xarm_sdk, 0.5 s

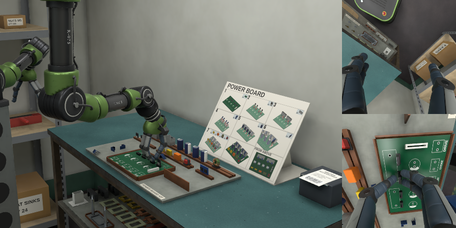R 434 -205 50, -8 1 -100, -97 22 8, 8, tips 0 -13 145, 12 12 147, -12 12 147. L 324 412 175, 0 0 -100, -35 94 0, 126, tips 0 75 145, 12 -74 147, -12 -74 147. Base. Camera -685 -1256 654, 73 63 -28, 65 -76 0
right.set_servo_cartesian([433.8, -204.9, 49.6, 175.6, -0.3, -102.9])
right.set_gripper_position(54)
right.move_thumb(0.0, -12.9, 145.4)
right.move_index(11.5, 12.1, 146.8)
right.move_middle(-11.5, 12.1, 146.7)
left.set_servo_cartesian([324.0, 411.6, 175.0, 179.9, 0.1, -159.8])
left.set_gripper_position(850)
left.move_thumb(0.0, 75.2, 145.4)
left.move_index(11.5, -74.1, 146.5)
left.move_middle(-11.5, -74.1, 146.5)
base.move(0.0, 0.0, 0.0)

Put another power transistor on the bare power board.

right.set_servo_cartesian([435.5, -201.8, 67.8, 175.6, -0.3, -102.9])
right.set_gripper_position(83)
right.move_thumb(0.0, -14.5, 145.4)
right.move_index(11.5, 14.1, 146.8)
right.move_middle(-11.5, 14.1, 146.8)
left.set_servo_cartesian([323.8, 411.7, 175.0, 180.0, 0.1, -159.8])
